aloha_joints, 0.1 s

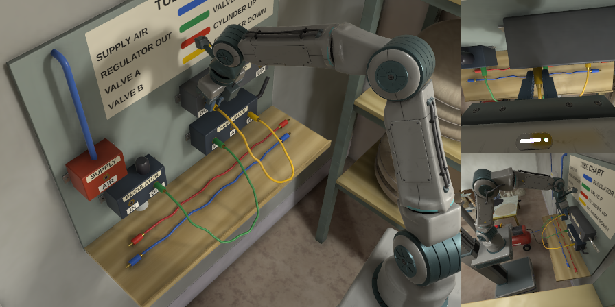R joints 31 26 35 88 -21 53 17, 651 -62 290, 31 -4 -95, -14 -99 0, 14. Torso joints 509. Base. Camera 51 673 1179, 39 -53 -75, -81 -59 -1
[0.540, 0.462, 0.615, 1.539, -0.375, 0.921, 0.303, 0.12, 0.509, 0.000, 0.000, 0.000]

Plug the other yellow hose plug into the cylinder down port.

[0.542, 0.459, 0.615, 1.544, -0.373, 0.919, 0.303, 0.22, 0.509, 0.000, 0.000, 0.000]
